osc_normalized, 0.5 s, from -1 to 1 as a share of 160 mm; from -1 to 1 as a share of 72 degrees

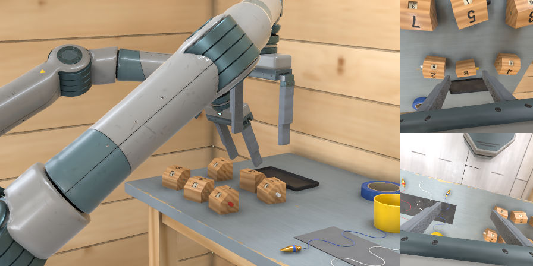R 664 -163 234, 0 0 -100, 0 100 0, 128. L 870 101 94, 44 0 -90, 0 100 0, 82. Camera -276 -1134 539, 61 76 -22, 78 -63 0

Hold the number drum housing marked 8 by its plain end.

[0.000, 0.001, 0.000, 0.000, 0.000, 0.000, -1.00, 0.092, -0.005, -0.187, 0.000, 0.001, -0.007, -0.28]
